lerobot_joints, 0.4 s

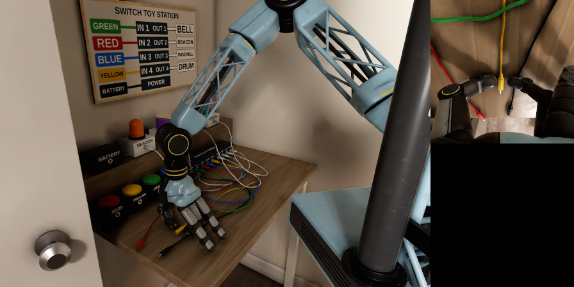R joints -23 47 47 119 -53 42 -120, 333 481 4, -3 -3 -100, -70 -71 5, 18, tips 0 -22 157, 30 123 159, 0 20 160, -30 125 157. Torso joints 438. Base. Camera -346 504 528, 92 -17 -35, -18 -98 0
{"j1.pos": -22.7, "j2.pos": 47.1, "j3.pos": 47.2, "j4.pos": 118.6, "j5.pos": -52.8, "j6.pos": 41.6, "j7.pos": -120.4, "grip.pos": 12, "thumb_x.pos": 0.0, "thumb_y.pos": -21.8, "thumb_z.pos": 157.3, "index_x.pos": 30.3, "index_y.pos": 122.6, "index_z.pos": 158.9, "middle_x.pos": 0.0, "middle_y.pos": 19.8, "middle_z.pos": 160.3, "ring_x.pos": -30.3, "ring_y.pos": 124.9, "ring_z.pos": 156.8, "t1.pos": 438.2, "forward.pos": 0.0, "left.pos": 0.0, "turn_left.pos": 0.0}

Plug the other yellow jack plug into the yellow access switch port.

{"j1.pos": -22.5, "j2.pos": 47.1, "j3.pos": 47.4, "j4.pos": 118.6, "j5.pos": -52.6, "j6.pos": 41.9, "j7.pos": -120.7, "grip.pos": 10, "thumb_x.pos": 0.0, "thumb_y.pos": -19.8, "thumb_z.pos": 158.4, "index_x.pos": 30.3, "index_y.pos": 124.6, "index_z.pos": 156.9, "middle_x.pos": 0.0, "middle_y.pos": 16.8, "middle_z.pos": 160.3, "ring_x.pos": -30.3, "ring_y.pos": 124.3, "ring_z.pos": 156.6, "t1.pos": 437.9, "forward.pos": 0.0, "left.pos": 0.0, "turn_left.pos": 0.0}
